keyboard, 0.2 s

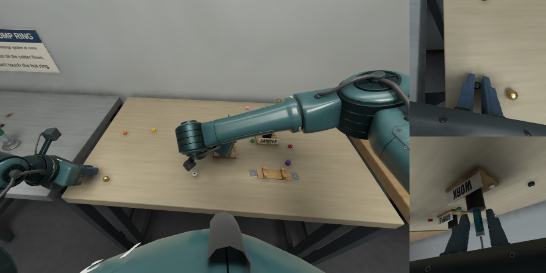R 63 408 391, 43 66 62, -82 0 57, 27. L -342 457 311, 20 81 55, 93 0 -36, 12. Base. Head 5 45. Camera 473, 0 71 70, 100 0 0

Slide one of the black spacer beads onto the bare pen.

R> a5 r8 s8 L> d1 r12 s2 x4
